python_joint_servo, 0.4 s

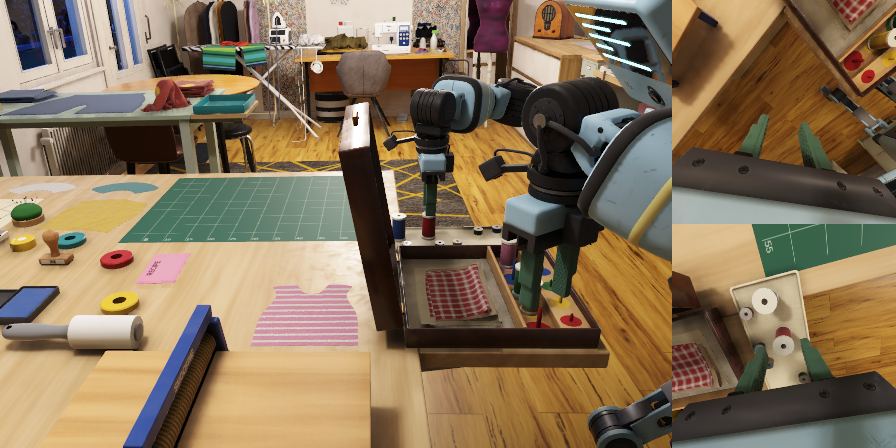R joints 143 43 -95 96 104 -97 53, 540 -235 80, 0 -1 -100, 1 -100 1, 46. L joints 150 56 -84 105 113 -112 -3, 455 300 182, 0 -1 -100, -84 -54 0, 42. Torso joints 293. Base. Camera 652 885 523, 7 -91 -40, -100 -6 -3
right.servo_j([2.489, 0.752, -1.659, 1.677, 1.807, -1.687, 0.919])
right.gripper.move(0.046)
left.servo_j([2.621, 0.984, -1.460, 1.837, 1.969, -1.956, -0.056])
left.gripper.move(0.042)
torso.move(0.293)
base.move(0.000, 0.000, 0.000)

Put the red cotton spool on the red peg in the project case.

right.servo_j([2.467, 0.762, -1.696, 1.703, 1.781, -1.635, 0.925])
left.servo_j([2.622, 0.983, -1.459, 1.836, 1.969, -1.957, -0.056])
